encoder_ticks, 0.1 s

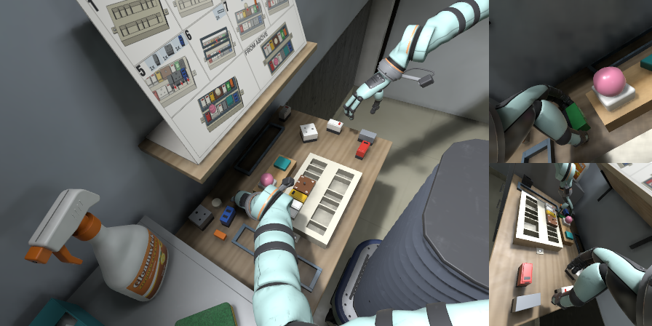R joints 30 73 -51 128 63 -50 34, 372 -206 120, 0 0 -100, 71 71 0, 50, tips 13 8 105, 17 71 105, 4 71 106. L joints 48 46 -72 89 35 -52 103, 523 157 17, 3 -26 -97, -99 -11 0, 51, tips 12 -8 104, 18 -71 105, 4 -71 105. Torso joints 291. Base. Camera 269 408 671, 43 -44 -79, -82 -56 -14
2391,2877,1463,3501,2763,1474,2437,50,13,8,105,17,71,105,4,71,106,2597,2567,1228,3063,2452,1458,3220,51,12,-8,104,18,-71,105,4,-71,105,291,0,0,2048

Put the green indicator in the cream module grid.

2391,2877,1463,3501,2764,1474,2437,50,13,8,105,17,71,105,4,71,106,2597,2566,1228,3062,2452,1458,3219,46,13,-12,104,18,-69,105,4,-68,105,291,0,0,2048
